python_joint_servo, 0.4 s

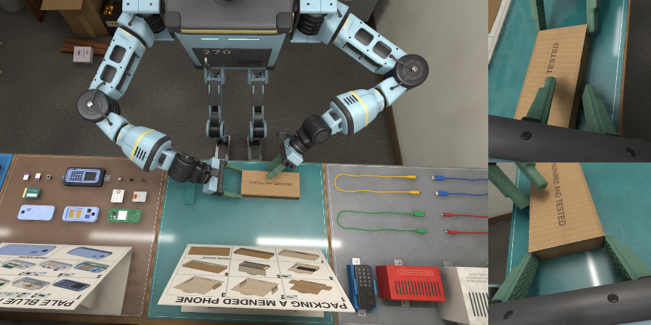R joints 97 31 -92 91 -67 31 -51, 519 28 18, 5 83 -56, 100 -5 1, 84. L joints 100 61 -97 124 -127 28 -27, 481 136 37, 43 -63 -64, -82 2 -57, 35. Torso joints 402. Base. Camera 816 50 932, -38 -1 -93, -1 100 0
right.servo_j([1.696, 0.537, -1.613, 1.595, -1.172, 0.540, -0.883])
right.gripper.move(0.084)
left.servo_j([1.738, 1.057, -1.688, 2.159, -2.210, 0.496, -0.464])
left.gripper.move(0.035)
torso.move(0.402)
base.move(0.000, 0.000, 0.000)

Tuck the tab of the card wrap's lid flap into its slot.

right.servo_j([1.703, 0.584, -1.604, 1.634, -1.162, 0.555, -0.888])
right.gripper.move(0.100)
left.servo_j([1.842, 1.099, -1.752, 2.178, -2.022, 0.492, -0.565])
left.gripper.move(0.055)
torso.move(0.403)
